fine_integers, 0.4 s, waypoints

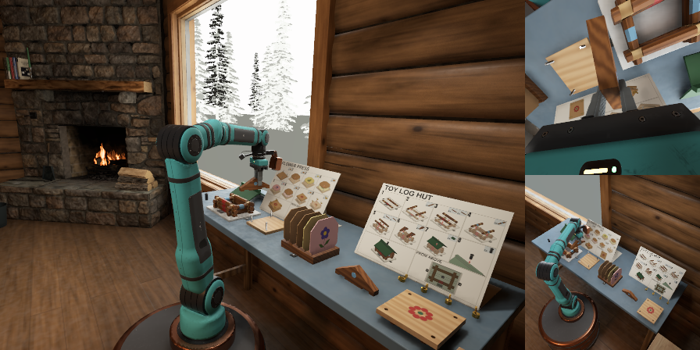R 478 176 185, 0 -1 -100, 23 97 -1, 23. Base. Camera -448 -938 540, 63 74 -21, 76 -64 3
47753,17649,18538,3652,31152,-115,2333,0,0,0

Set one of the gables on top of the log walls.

44750,24849,12161,1184,31410,-23,45,0,-2,0
